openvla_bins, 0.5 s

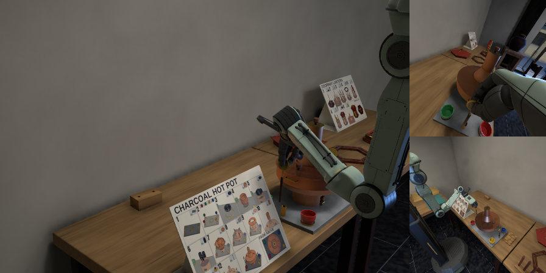R 286 90 1637, -18 82 55, 69 -29 66, 0, tips 19 47 148, 31 64 149, 8 65 149, -13 52 67. Base. Camera 872, 2 -94 -34

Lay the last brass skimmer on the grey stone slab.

131 134 129 126 129 128 0 128 128 128 128 128 128 128 128 128 128 128 128 128 128 128
